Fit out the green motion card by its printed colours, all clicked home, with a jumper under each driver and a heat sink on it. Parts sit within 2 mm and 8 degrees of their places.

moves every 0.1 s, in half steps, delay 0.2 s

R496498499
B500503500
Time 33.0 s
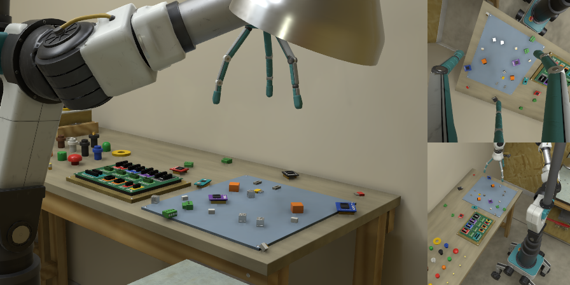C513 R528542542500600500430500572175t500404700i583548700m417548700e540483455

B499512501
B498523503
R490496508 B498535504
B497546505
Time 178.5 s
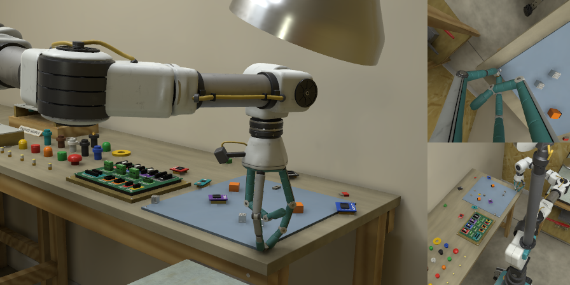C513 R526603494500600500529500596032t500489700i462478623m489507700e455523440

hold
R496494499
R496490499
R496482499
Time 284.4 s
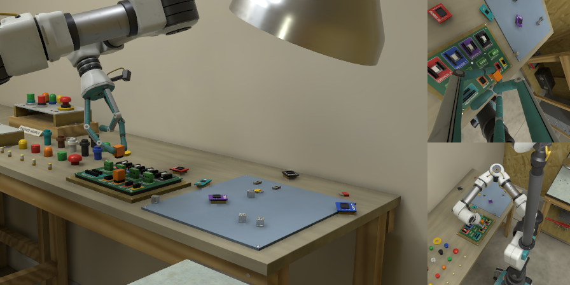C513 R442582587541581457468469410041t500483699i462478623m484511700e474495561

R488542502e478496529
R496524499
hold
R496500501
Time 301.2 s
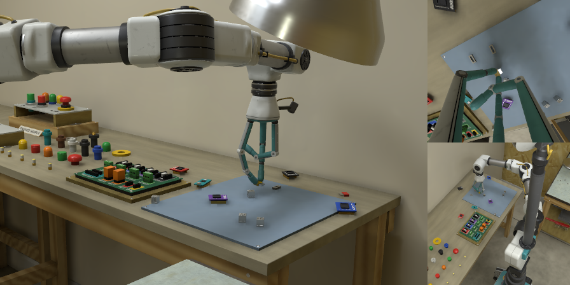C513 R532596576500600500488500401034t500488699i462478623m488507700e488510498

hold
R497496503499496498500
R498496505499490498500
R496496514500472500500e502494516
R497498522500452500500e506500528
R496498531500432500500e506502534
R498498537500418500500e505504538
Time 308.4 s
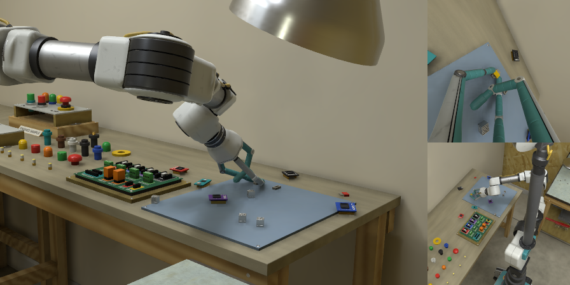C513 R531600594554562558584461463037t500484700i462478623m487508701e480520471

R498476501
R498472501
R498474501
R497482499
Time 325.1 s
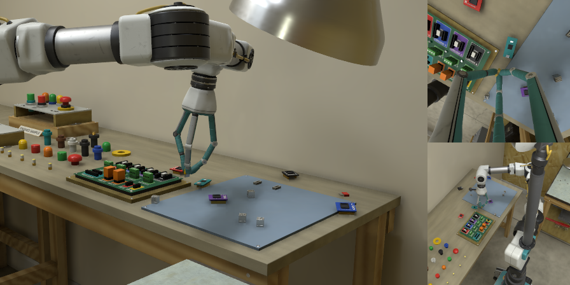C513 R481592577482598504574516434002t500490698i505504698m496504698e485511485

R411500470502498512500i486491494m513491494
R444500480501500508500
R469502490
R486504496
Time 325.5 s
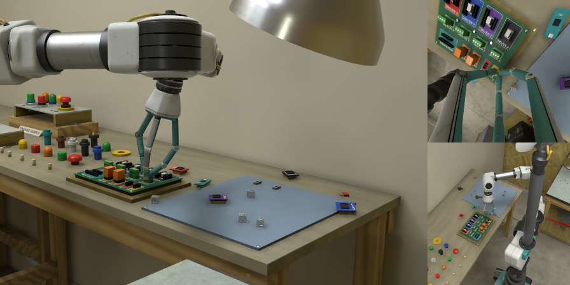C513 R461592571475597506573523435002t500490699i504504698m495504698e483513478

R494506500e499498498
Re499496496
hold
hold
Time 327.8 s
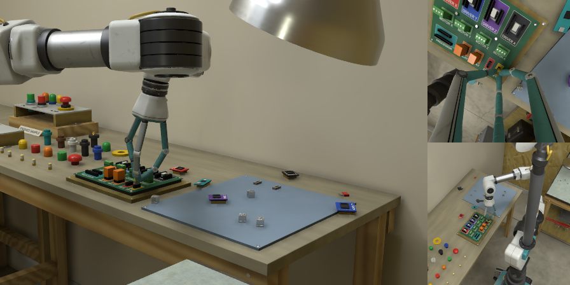C513 R459594571486599503574513434001t500490698i504504698m495504698e484511482

R488500502495500479500
R490500501
hold
hold
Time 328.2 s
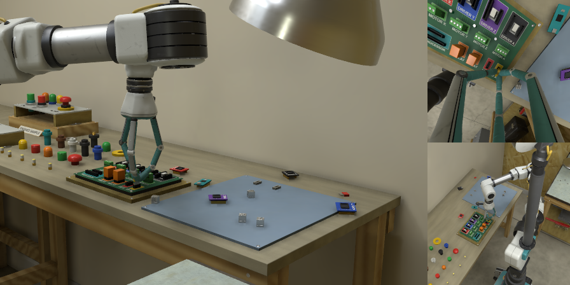C513 R459594571499600500574500433001t500490698i503504698m495504698e486508487

hold
Rt500523491i475483486m525484486
R496500499t500536482i460475472m541475473
R496502499t500540479i455472467m545473468
R496506499m545472468
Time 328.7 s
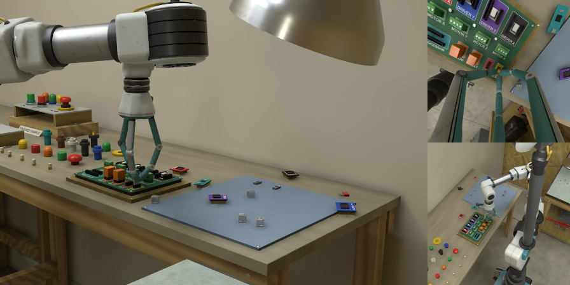C513 R458594571500600500574500433000t500491698i503504698m496504698e486508488

R496506501
R496508501
hold
Rt500537481i456471467
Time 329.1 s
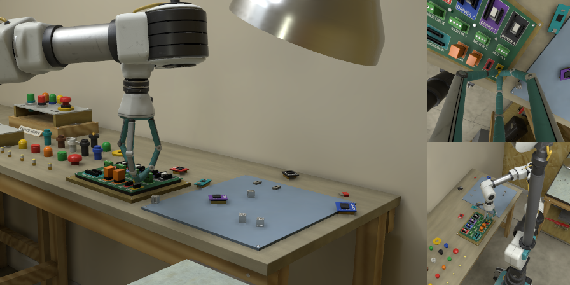C513 R458595571500600500574500433000t500493697i503505698m496505698e486508488

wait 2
R494510502
R494512502
R494514502
R494514502
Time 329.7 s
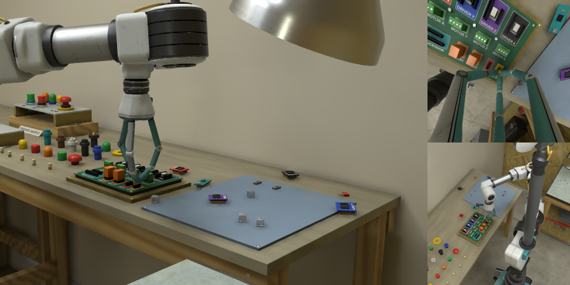C513 R458595571500600500574500433000t500493697i503505698m496505698e486508488

R494514502500500500500
hold
hold
Rt500537481
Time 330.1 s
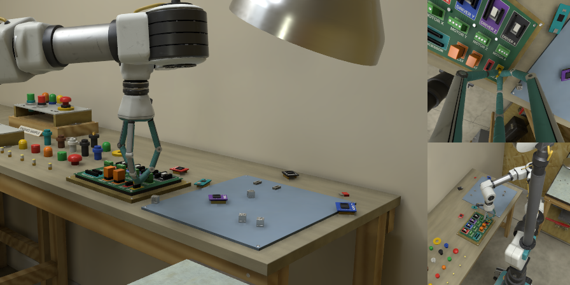C513 R458596571500600500574500433000t500493696i502506698m496505698e486508489

hold
Rt500528487i465477478m535477478
R496504501t500510496i487491494m513492494
R496500501t500499500i500500501m500500501
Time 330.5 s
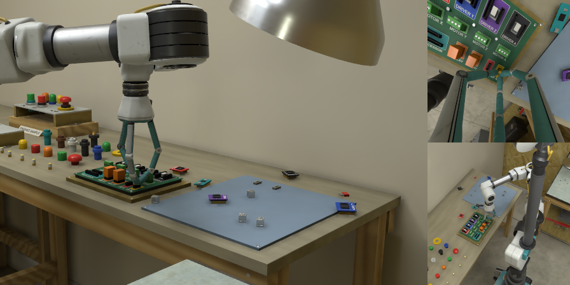C513 R458596571500600500574500433000t500493696i503506698m496506698e486508489

R496496499t500499500i501500500m499500500
R497494499t500498500i501500500m499500500
Rt500498500i501500499m499500499
Rt500498500i502500499m499500499
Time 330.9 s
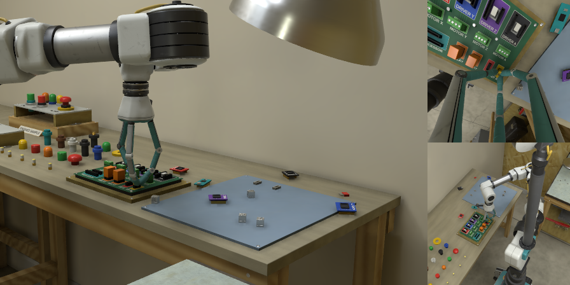C513 R458596571500600500574500433006t500491697i505508699m494508699e486509489

hold
Rm499500500
Rt500502500
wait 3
R496488501t500499499i502501500m498501500
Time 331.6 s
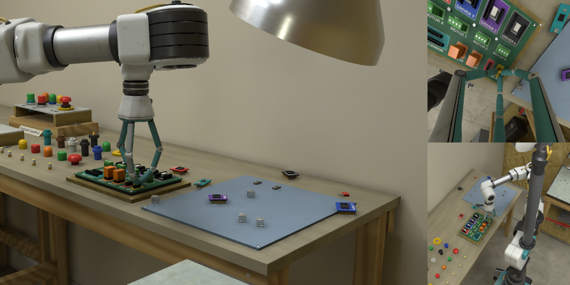C513 R458596571500600500574500433008t500490697i507508698m493508698e486509488

R496474501t500490501i511504501m490504501e498488494
R500454506500504500500t500482502i516506501m484506501
R505440515500508500500t500482502i516506501m484506501
R517448541500522500500
R530468568499534498500t500496501i505502500
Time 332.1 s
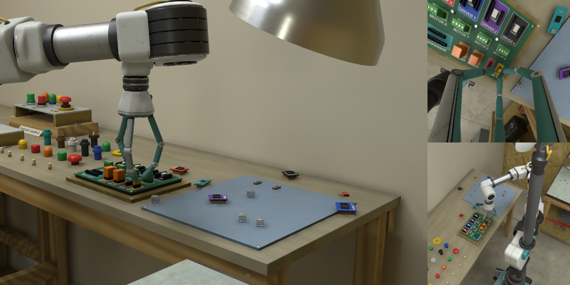C513 R458591572500600500573500432035t500476698i520513699m480513699e485506488

R546492600499552498500e514478586
R555510620500562500500e513484603
R561522631500570500500e509494616
R562530633502570499500e505502615
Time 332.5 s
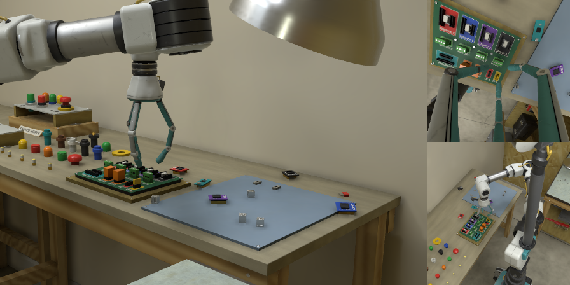C513 R465586584500600500556500417049t500469700i527516699m473515699e488501503

R561530629501568497500
R555528619503562497500
R545524598501552497500
R535520575501540497500
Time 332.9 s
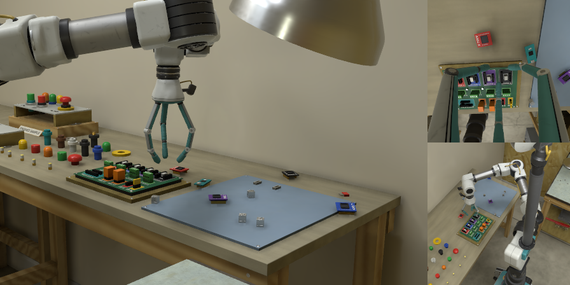C513 R476591608499600499516499401049t500469700i527516699m473515699e488502524

R520510546501526497500
R509504525504514499500
hold
hold
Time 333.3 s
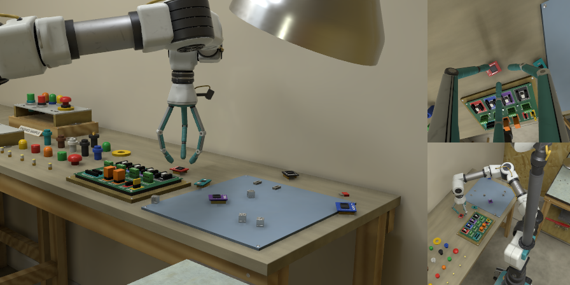C513 R483595620500600499492499400049t500469700i527516699m473515699e487504534

hold
hold
hold
R497502499
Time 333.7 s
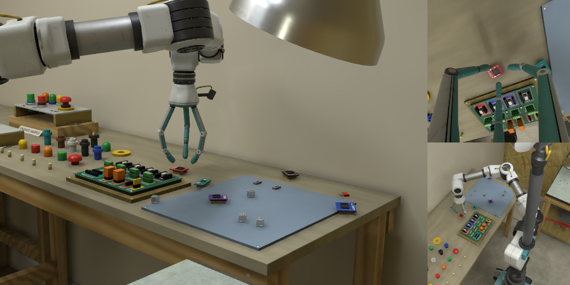C513 R483595621500600500491500400049t500469700i527516699m473515699e487504534

R496508499
R496520499499502498500
R496528499
R496530499
R497524499
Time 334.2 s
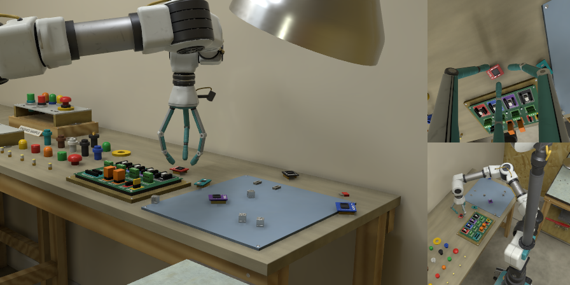C513 R483598621500600500491500400049t500469700i527516699m473515699e487505534

R498514501
R498508501
hold
hold
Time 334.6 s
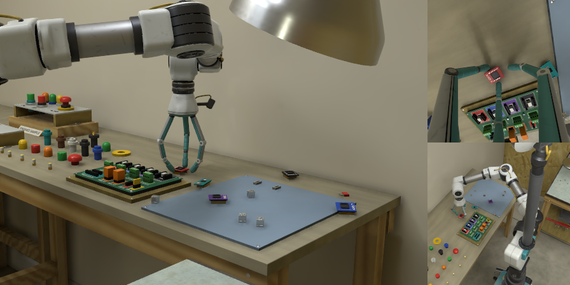C513 R483602621500600500490500400049t500469700i527516699m473515699e487507535

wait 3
Rt500506500m505497500
hold
Rt500505500m505497500
Rm504498500
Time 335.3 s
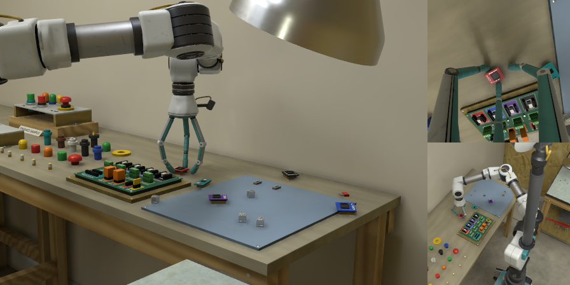C513 R483602621501600500490500400045t500472700i527516699m476514699e487507535

Rt500503499m505497500
Rt500504499m504496500
Rt500506499m504495500
Rm505493499
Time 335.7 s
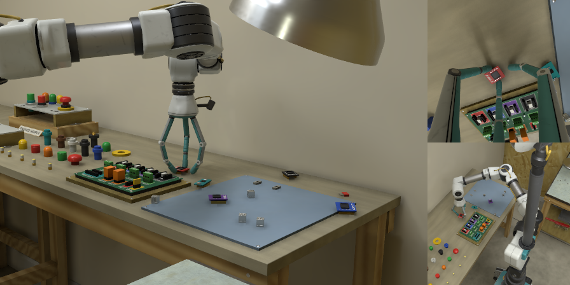C513 R483602621500600500490500400041t500475699i527516699m479513700e487507535

R497498499m505492498
Rm505491497
hold
hold
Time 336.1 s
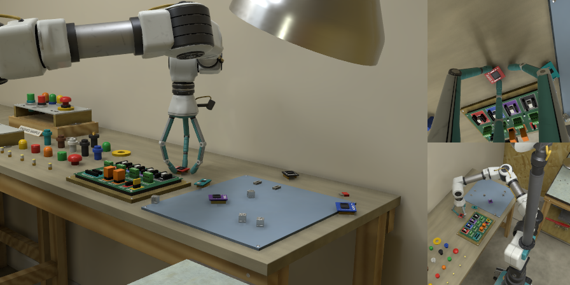C513 R483602621500600500490500400041t500475700i527516699m479513701e487507535

R496496499
R496492499
R498482501
R498476501
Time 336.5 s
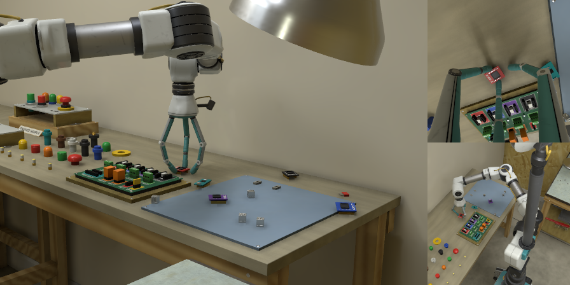C513 R483602621500600500490500400041t500475700i527516699m479512700e487507535

R498472501
R496474499
R497480499
R497488499
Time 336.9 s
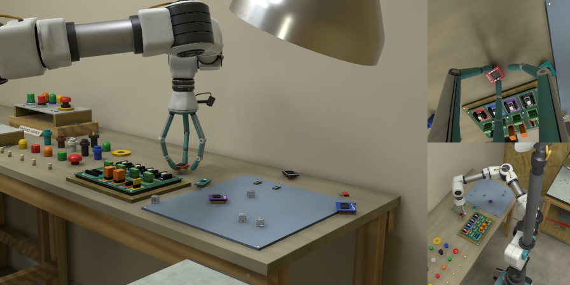C513 R483599621501600500490500400041t500475700i527516699m479512700e487506534

hold
R498496501
hold
hold
hold
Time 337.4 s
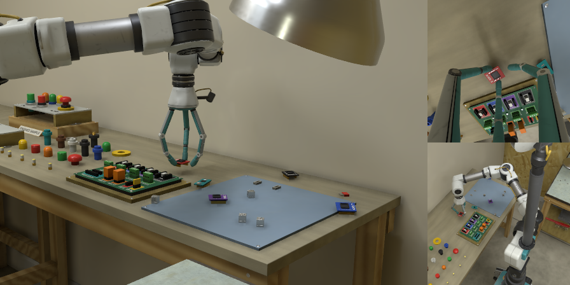C513 R483597621501600500490500400041t500475700i527516699m479512700e487505534

R494496500500496500500
R487494500500490500500e499494503
R472490499500472500500
R455484499499456498500
R436478499499436496500
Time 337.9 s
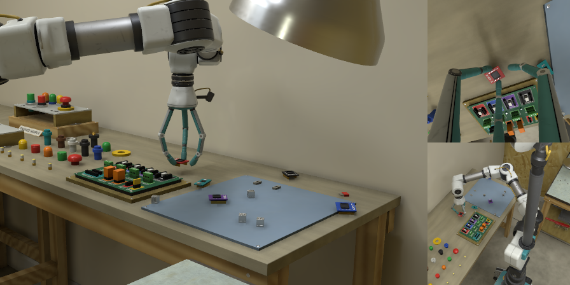C513 R481596621500600500497500400041t500475700i527516699m479512700e487504534

R424474501499422496500
R416472502497412497500
R415474500497410497500
R415474500495410498500e490482525
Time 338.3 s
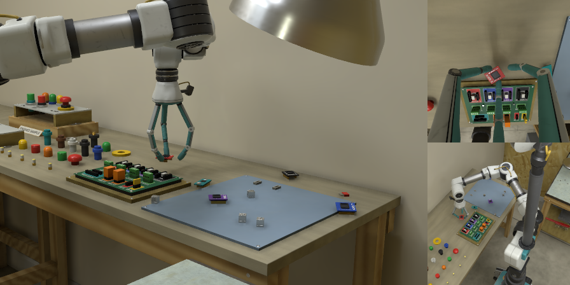C513 R469593621503600500541499409041t500475700i527516699m479512700e486502536

R415474498495412498500
R419478499495414498500
R423484500495420498500
R439492500495434498500
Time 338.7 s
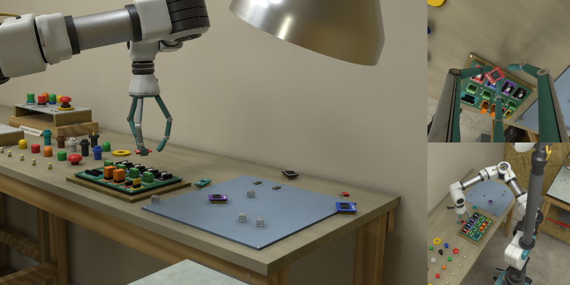C513 R455588621505600499583495444041t500475700i527516699m479512700e484499541

R451500500496450499500
R470516500497470499500
R483528500500484500500
R491530499
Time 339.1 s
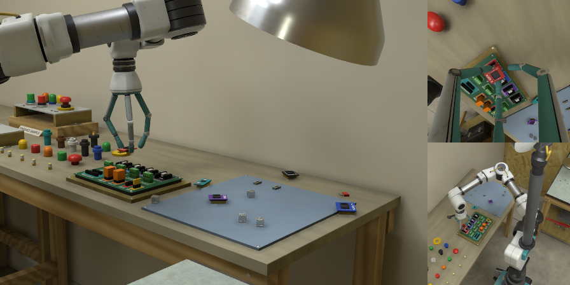C513 R446589622506600498597493475041t500475700i527516699m479512700e482499546

R496522499
R497510499500500500500
hold
hold
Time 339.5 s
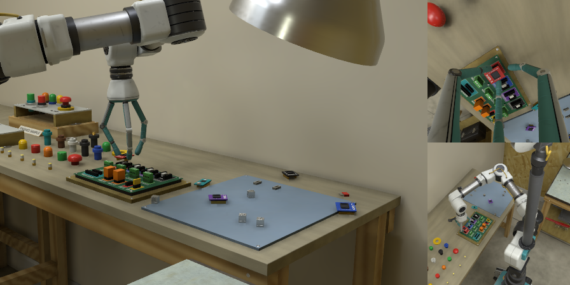C513 R445593622506600499597494478041t500475700i527516699m479512700e483501547

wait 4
R497500499
hold
R497502499
R497502499
R497504499
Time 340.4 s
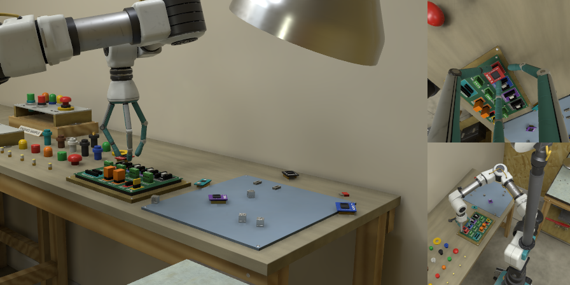C513 R445594621506600499597494478041t500475700i527516699m479512700e483501547

R497504499
hold
hold
hold
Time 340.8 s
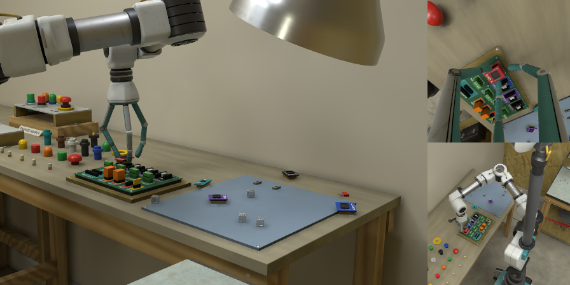C513 R445594621506600499597494478041t500475700i527516699m479512700e483502547

hold
hold
hold
hold
Rt500501500m501500500
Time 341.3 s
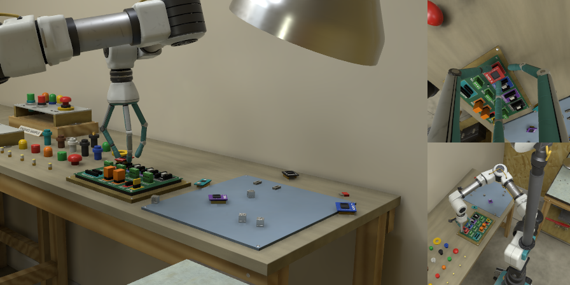C513 R445595621506600499597494478041t500475700i527516699m479512700e483502547

Rt500501500m500500501
Rt500499500i501501500m499500500
Rt500499500i502501500m499500500
R498496501t500498500i503501500m498501499
R496494501t500497500i503502500m497501500
R496488501t500496500m497502500
R496482499t500496500i500501500m496502500e500486494
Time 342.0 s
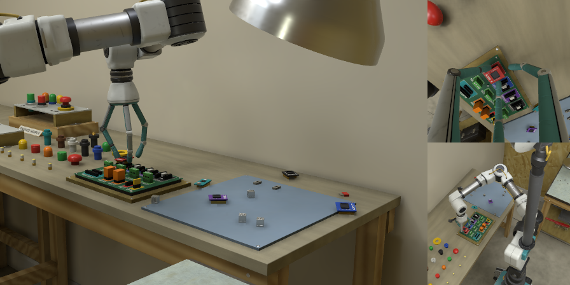C513 R445595621506600499597494478046t500472700i529517699m477513700e483502547

R494480494501498504500t500498499i498499500e504492486
R492482490503498508500t500500499i497498500
R490486489501498510500
R490490491501500508500
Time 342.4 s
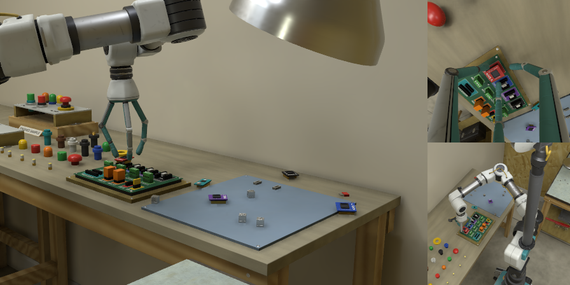C513 R445592621505600499597495478052t500468700i529518699m473515700e483500545

R491494493500500506500
hold
Ri500499500
hold
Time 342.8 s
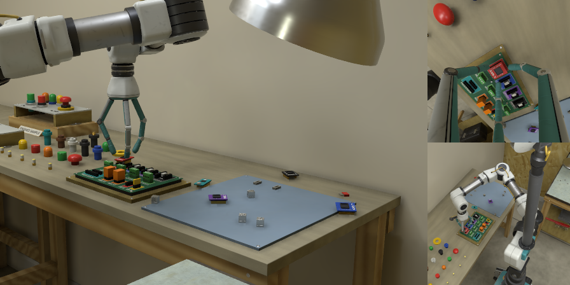C513 R443591619500600500598500479051t500468699i528517699m472515700e484501542

hold
Rt500505500i496498500m506497499
Rt500511500i491495500m511494499
Rt500511500i490494500m511494500
Rt500501500i499499500m501500500
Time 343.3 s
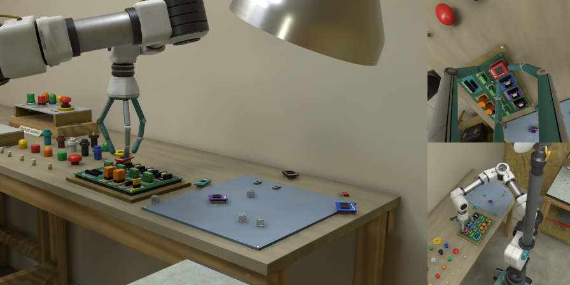C513 R443591619500600500598500479044t500472699i525515699m476513699e484501542

Rt500512496i485491495m515492495
Rt500502500i498499500m502499500
Rt500502501i498499501
Rt500510497i486492495m513492495
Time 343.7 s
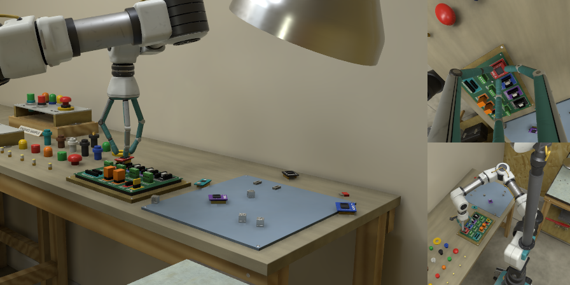C513 R443591619500600500598500479015t500485697i512507697m489506697e484501542

Rt500500501i500501501m498501501
Ri505503502m495503502
hold
hold
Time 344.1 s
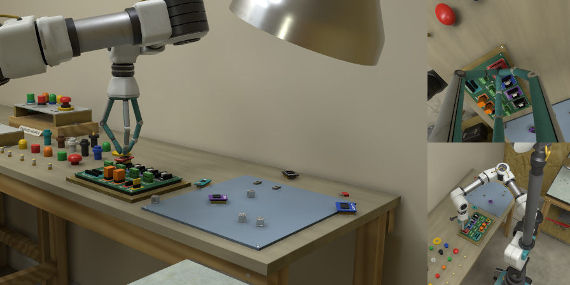C513 R443591619500600500598500479011t500486698i509505698m491505698e484501542

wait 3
R497500499
R497504499
R497510499
R498514501
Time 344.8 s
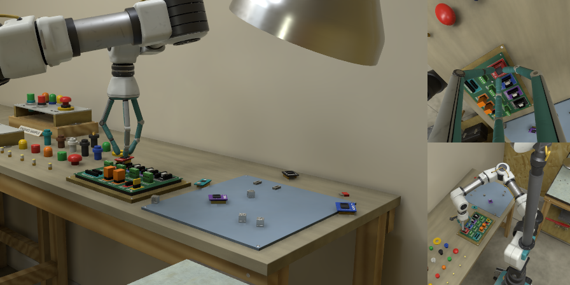C513 R443591619500600500598500479021t500483700i515509699m485508699e484501542

R498518501
R498518501
R497520499
R497522499
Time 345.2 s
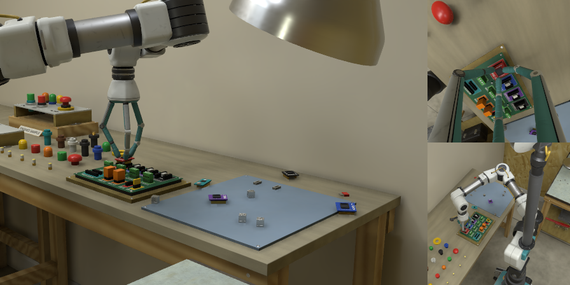C513 R443593619500600500598500479022t500483700i515509699m485509699e484502543

R498522501
R498522501i501499501
hold
Ri501499501
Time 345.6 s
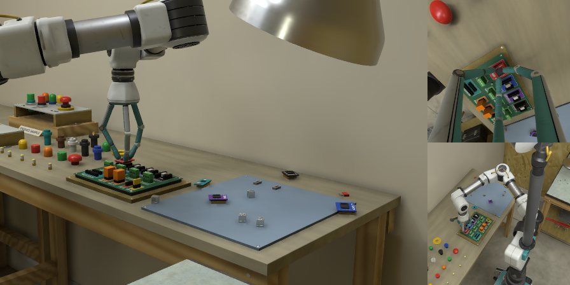C513 R443595619500600500598500479022t500483699i515509699m485509699e484503543

Rm500499501
Ri501499502
Rt500498501
R497518499i501498502
R497518499
R497516499t500492501i508502502m494502502
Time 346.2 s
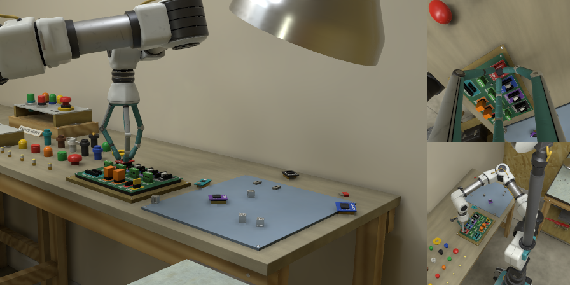C513 R443595619500600500598500479021t500483699i514509699m485509699e484503543

R497514499t500484500i514505501m488506501
R497510499t500479500i519508501m483509501
R497502499t500488500i522509502m481510502
R501494496t500499500i520509503m481509503
R505488490500498500500t500505500i500501500m488507502
